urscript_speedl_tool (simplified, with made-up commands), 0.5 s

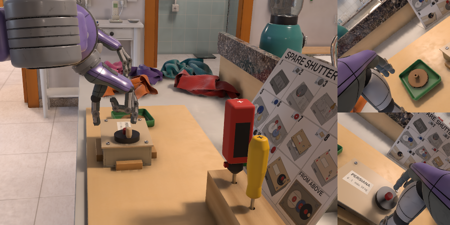R -110 328 873, 0 100 0, 98 0 20, 46, tips 15 4 125, 16 87 126, 6 44 74, -10 41 66. L -166 296 1164, 0 100 0, -98 0 -18, 85, tips 15 3 124, 21 -96 126, 4 -97 125, -12 -98 122. Base. Camera 445, 1 33 94, 100 -3 0

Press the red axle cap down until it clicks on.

right: speedl(in_tool([-0.001, -0.002, 0.001, 0.01, -0.01, 0.00]), a=5)
right: rq_move(195)
right: set_thumb([0.000, 0.029, 0.000])
right: set_index([0.000, -0.022, 0.000])
right: set_middle([0.000, 0.000, 0.000])
right: set_ring([0.000, 0.000, 0.000])
left: speedl(in_tool([0.000, 0.000, 0.000, 0.00, 0.00, 0.00]), a=5)
left: rq_move(30)
left: set_thumb([0.000, 0.000, 0.000])
left: set_index([0.000, 0.000, 0.000])
left: set_middle([0.000, 0.000, 0.000])
left: set_ring([0.000, 0.000, 0.000])
set_base([0.000, 0.000, 0.000])
